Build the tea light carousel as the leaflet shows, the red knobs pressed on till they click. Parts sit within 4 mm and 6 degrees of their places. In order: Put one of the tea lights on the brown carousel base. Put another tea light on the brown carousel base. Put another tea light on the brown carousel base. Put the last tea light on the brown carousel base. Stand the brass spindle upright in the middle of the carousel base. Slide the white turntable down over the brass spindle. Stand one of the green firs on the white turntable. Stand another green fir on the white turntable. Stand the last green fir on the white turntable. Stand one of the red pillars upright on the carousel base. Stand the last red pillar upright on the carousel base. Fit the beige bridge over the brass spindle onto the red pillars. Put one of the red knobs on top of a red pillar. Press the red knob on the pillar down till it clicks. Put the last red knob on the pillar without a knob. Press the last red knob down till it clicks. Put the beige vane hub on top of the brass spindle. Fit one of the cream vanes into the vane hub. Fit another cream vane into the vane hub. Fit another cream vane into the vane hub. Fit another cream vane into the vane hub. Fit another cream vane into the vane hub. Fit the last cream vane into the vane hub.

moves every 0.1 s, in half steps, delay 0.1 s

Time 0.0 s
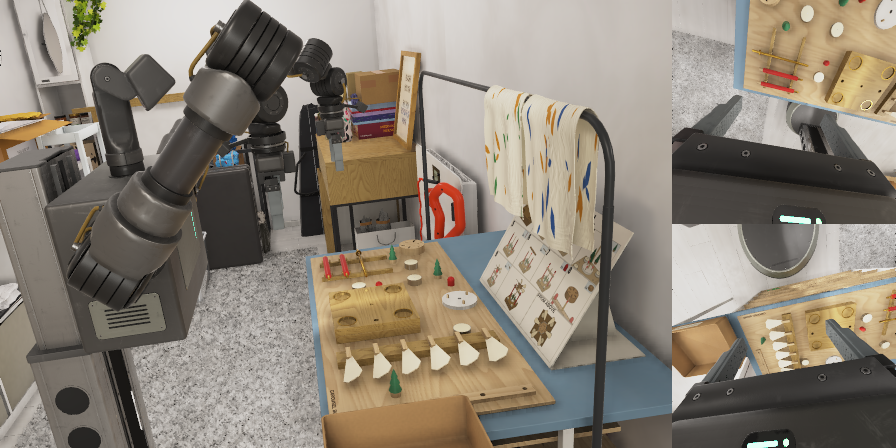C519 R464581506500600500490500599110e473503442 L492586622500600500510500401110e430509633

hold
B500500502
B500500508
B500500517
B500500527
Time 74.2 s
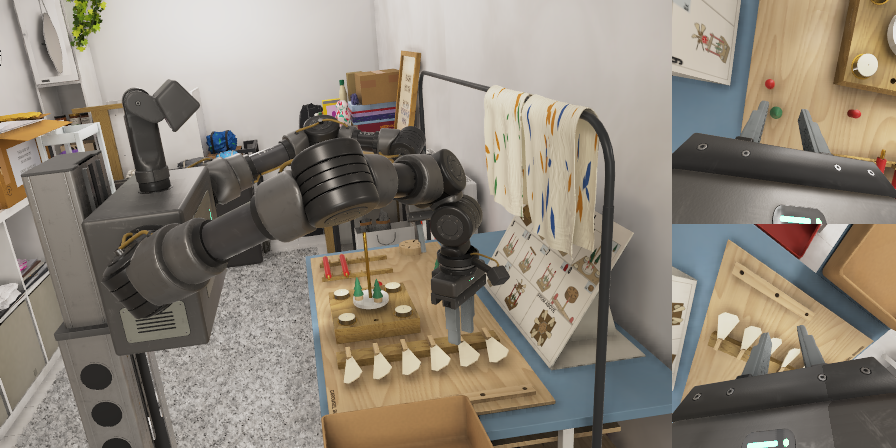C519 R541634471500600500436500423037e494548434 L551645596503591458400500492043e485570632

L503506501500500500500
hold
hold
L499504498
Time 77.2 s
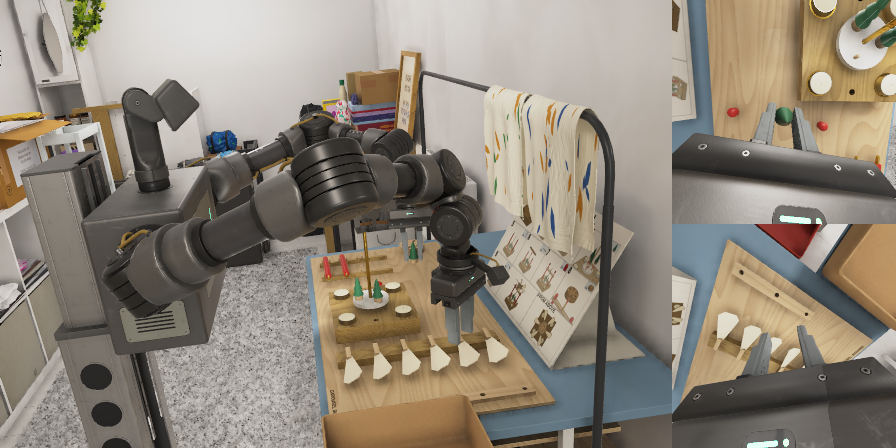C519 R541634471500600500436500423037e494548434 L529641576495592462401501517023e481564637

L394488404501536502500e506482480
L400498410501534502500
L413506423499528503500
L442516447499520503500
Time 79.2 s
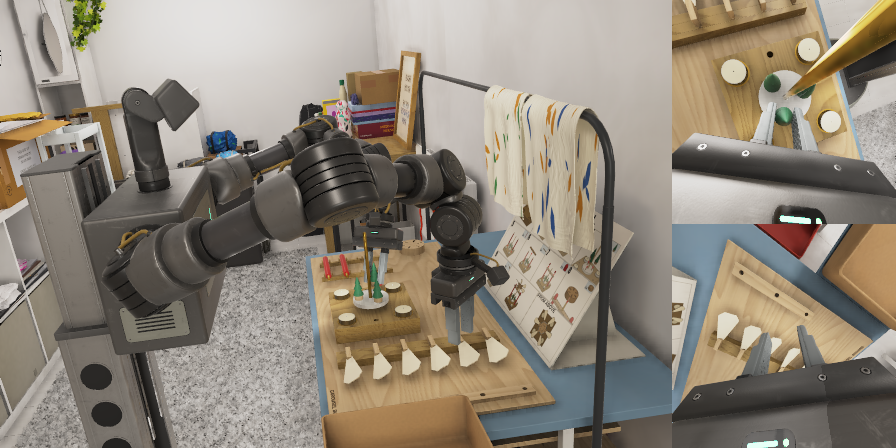C519 R541633471500600500436500423037e494548434 L507643556480588458409500543023e483568634

L497512499
L497512499
L499510498499500498500
L500510500
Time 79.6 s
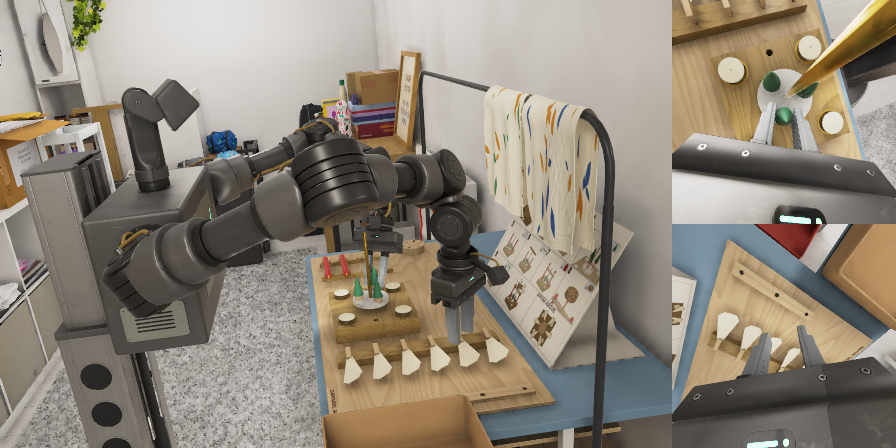C519 R541634471500600500436500423037e494548434 L507646555480588457409500543023e483570635

L500510500
L500510500
L500508500
L500506500
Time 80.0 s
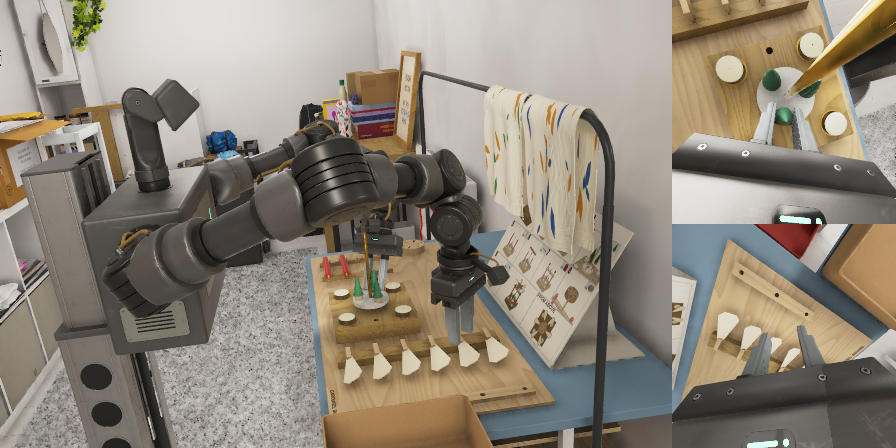C519 R541634471500600500436500423037e494548434 L507648555480588457409500543023e484571635

hold
hold
hold
L498500501500500500514
hold
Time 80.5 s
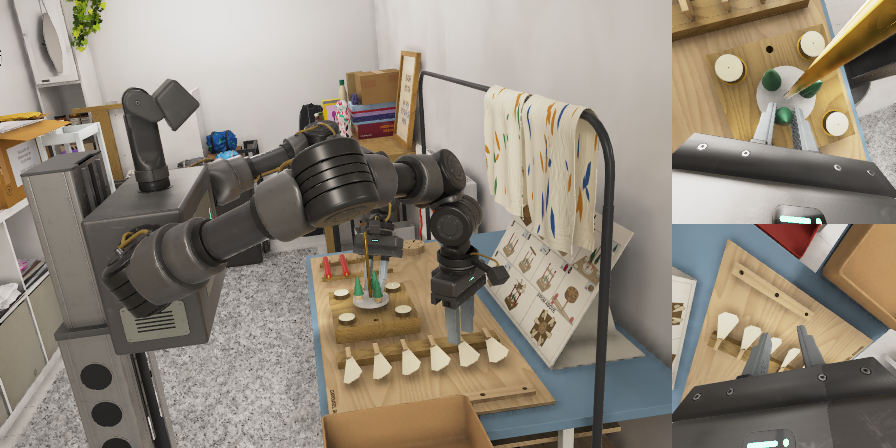C519 R541634471500600500436500423037e494548434 L507648555480588457409500542023e484571635

hold
hold
L501494502
L506478510
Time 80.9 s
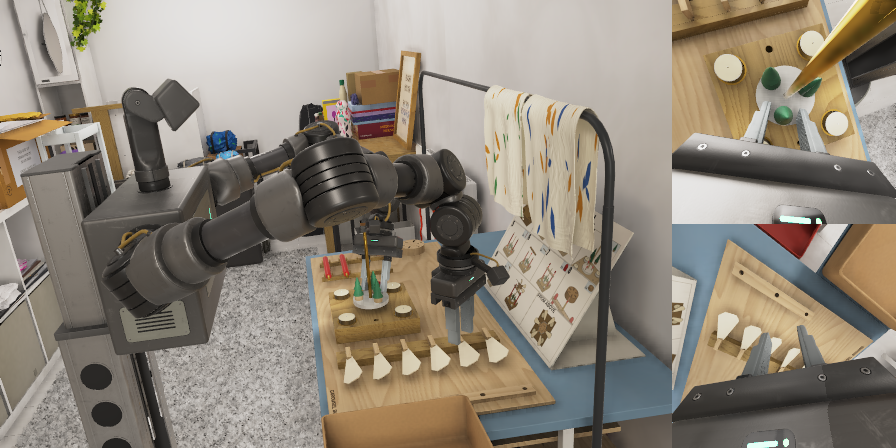C519 R541634471500600500436500423037e494548434 L506648556480588457409500542037e484571635

L511456524503500501500
L512432545507498500500e479440511
L508420568519494500500
L497422599538488500500
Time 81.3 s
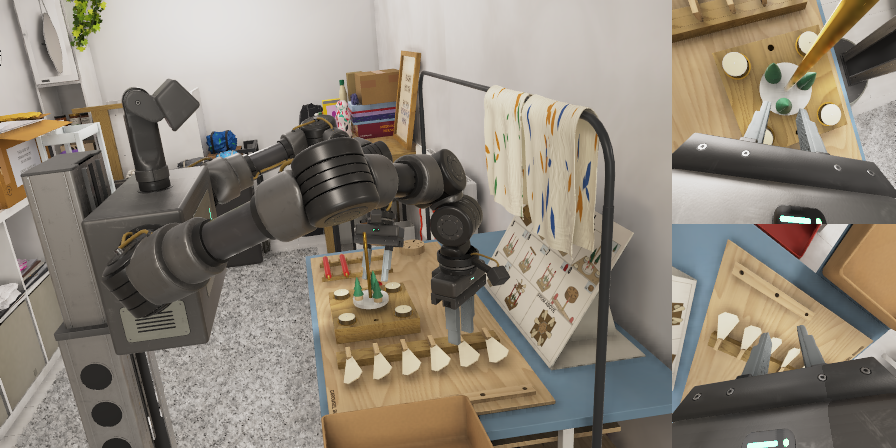C519 R541634471500600500436500423037e494548434 L508639562480589459409499542037e480561637

L484438627557484499500e464394485
L468462646576478496500e461376461
L457486656588472493497e466380439
L449512654594470487500e482408424
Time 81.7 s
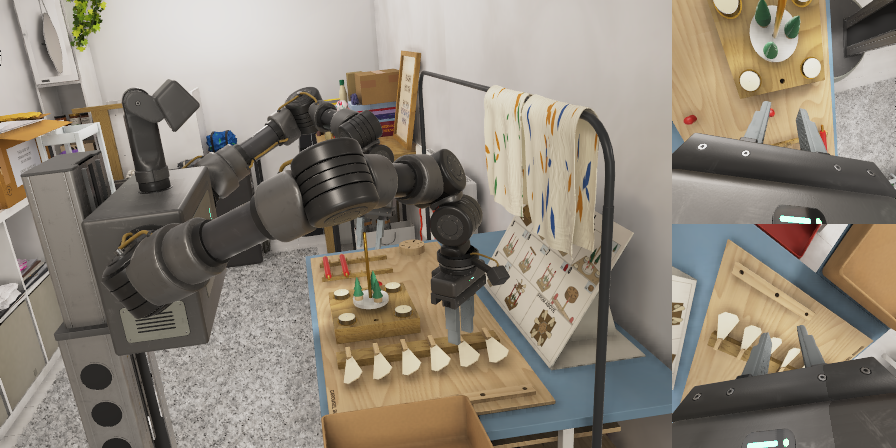C519 R541633471500600500436500423037e494548434 L504628586484599494405487527037e473540632

L447532650594470483500e504446414
L447552643590474478500e530484402
L450568627582476476500e556532402
L457582596565484480500e569568408
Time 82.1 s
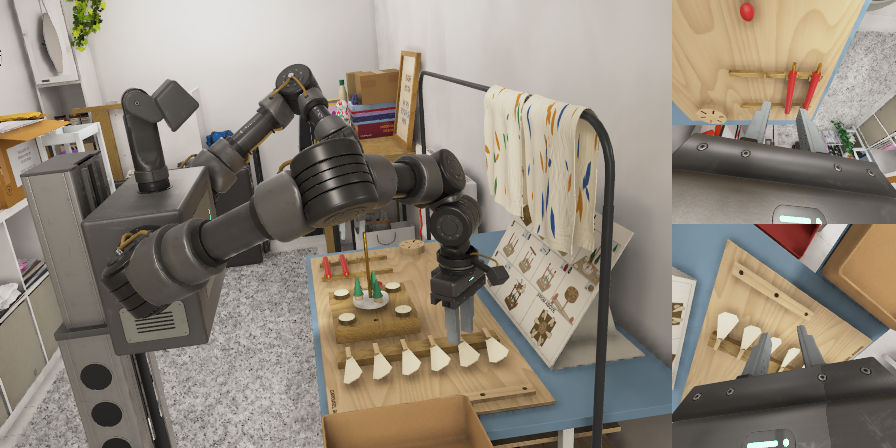C519 R541633471500600500436500423037e494548434 L494635614491587549401490500037e477535616

L470586564545490485500e566582417
L484572534525496491500
L494550513
L497526502
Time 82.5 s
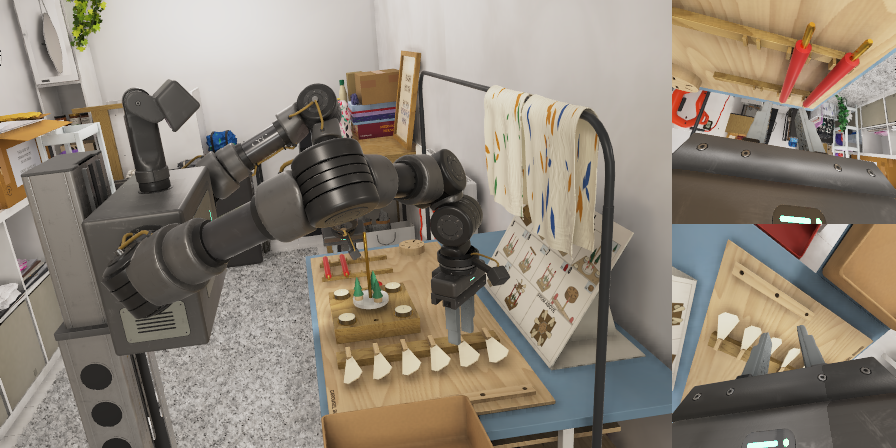C519 R541634471500600500436500423037e494548434 L489650625494571570400500491034e487549605

hold
hold
hold
L500516500
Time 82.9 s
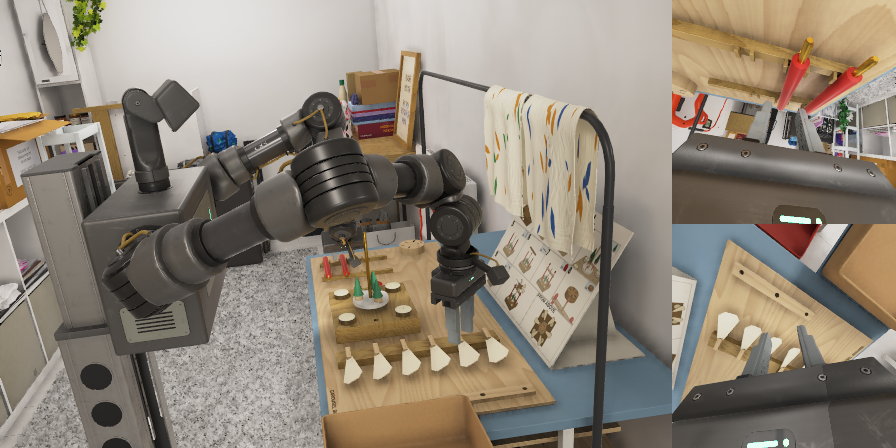C519 R541634471500600500436500423037e494548434 L489652625494571570400500492034e487550605

L500532500
L500542500e517544504
L500538500e515542505
L500524500
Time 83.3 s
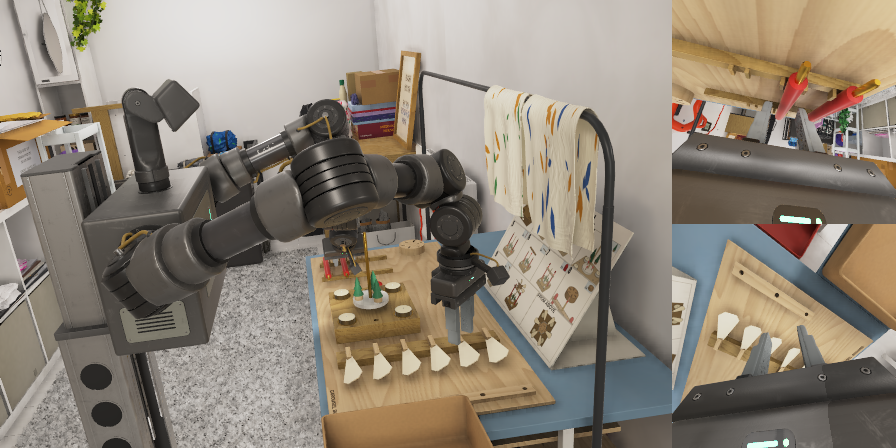C519 R541634471500600500436500423037e494548434 L489659625494571570400500492034e490557605

hold
hold
L499500498500500500474
hold
hold
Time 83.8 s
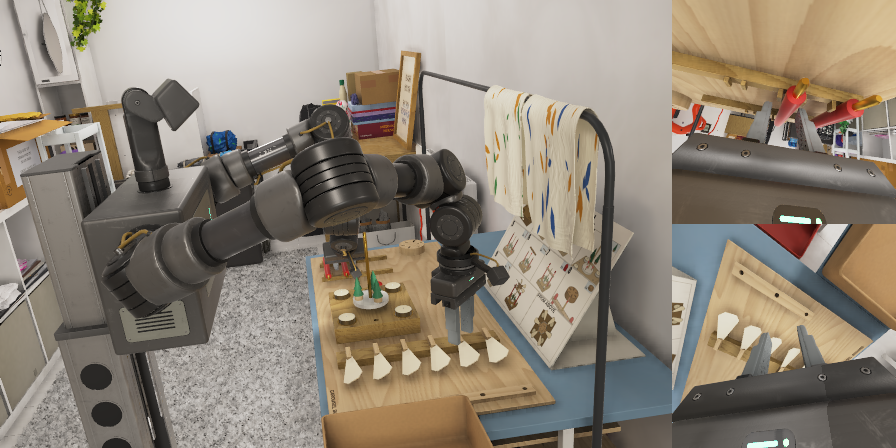C519 R541634471500600500436500423037e494548434 L489660625494571570400500492033e490558605

hold
hold
hold
hold
hold
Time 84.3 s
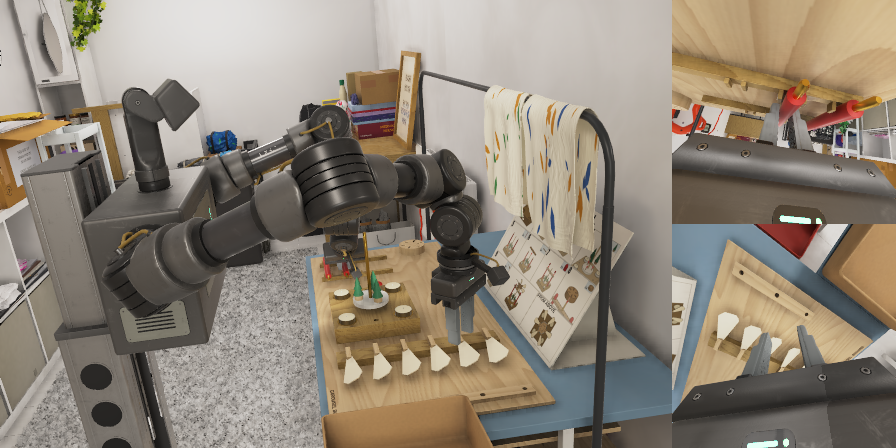C519 R541634471500600500436500423037e494548434 L489660625494571570400500492014e490558605

L500478500
L501452497498500501500
L510418486494502506500
L520398473487504513500
L539388449478508521500
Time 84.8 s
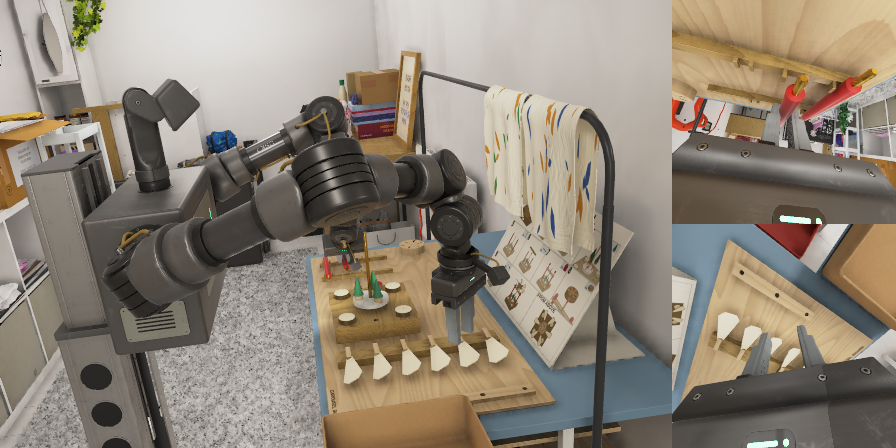C519 R541633471500600500436500423037e494548434 L490650624493572569400497493011e485546607

L547390429468512528500e444406502
L553400409460518535500
L553408397454522536500
L549420383448524538500
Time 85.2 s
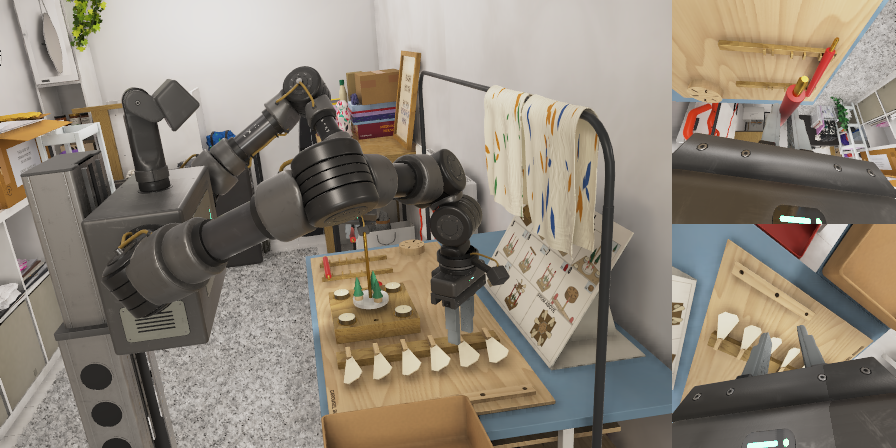C519 R541633471500600500436500423037e494548434 L499629609484584552403478505012e476531606

L545426374444526538500e487474446
L537434365438530537500e496484434
L529442360434530535500e502498432
L520454349428532532504
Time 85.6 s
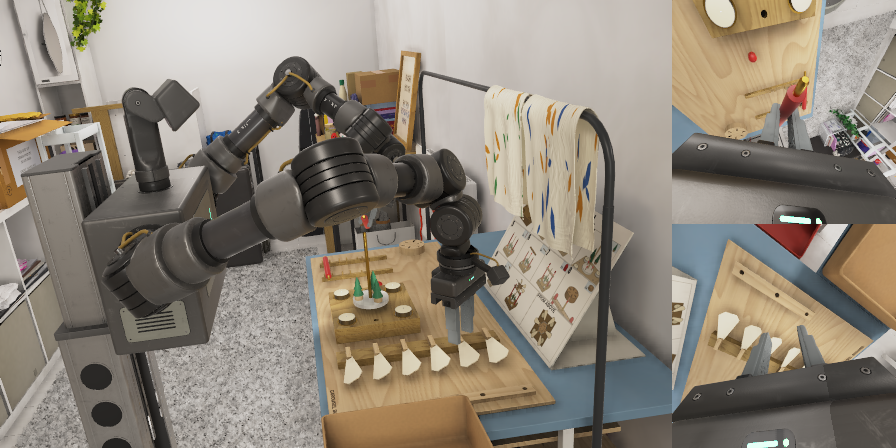C519 R541634471500600500436500423037e494548434 L508615585469592522414463534013e475527594

L512468348427532530500
L500488344424532525500
L490508343424530522500
L478538355428524517500
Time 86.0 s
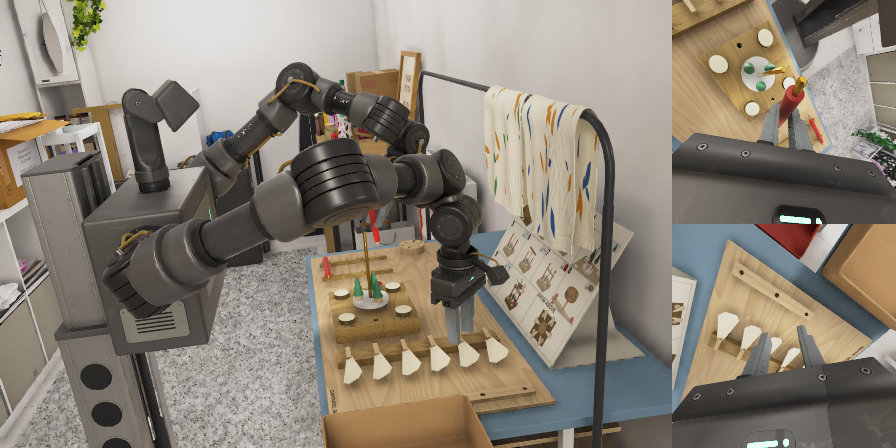C519 R541633471500600500436500423037e494548434 L510609555453587486431473568014e480535591

L474564374438520514500
L477590408453512509500
L484602441470506505500
L490588473485502502500
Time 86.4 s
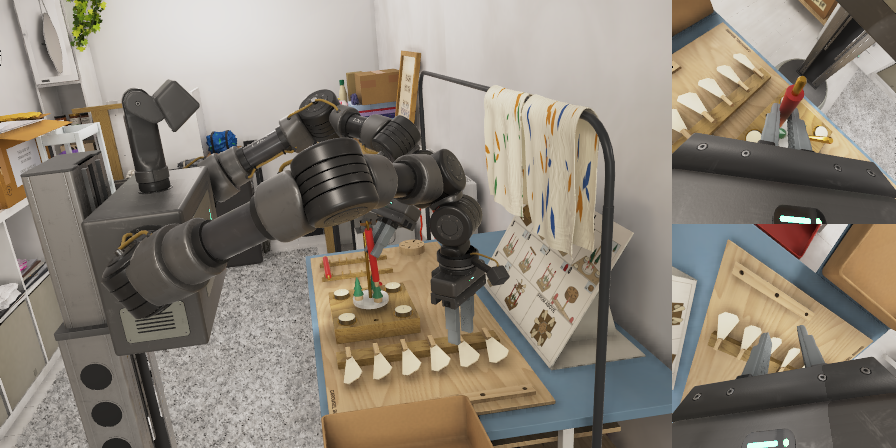C519 R541634471500600500436500423037e494548434 L506621533443573463442497582012e491556598

L494564490494500502504
L496534498
L497514499502498499504
hold
